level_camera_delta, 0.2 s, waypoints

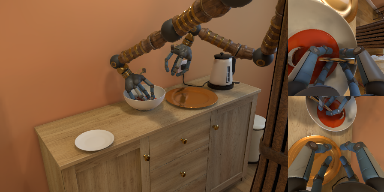R 164 545 1627, -43 90 -5, 7 9 99, 46, tips 0 -33 179, 33 0 179, 0 33 179, -33 0 179. L 5 657 1461, 61 77 -19, 79 -61 2, 39, tips 0 28 178, 31 2 180, -2 -30 179, -28 0 178. Camera 1526, -1 40 92, 100 3 0

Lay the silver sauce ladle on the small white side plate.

R500500500500500500501t500500500i500500500m500500500r500500500 L499500499493513511505t500503500i501499499m501498501r498500500
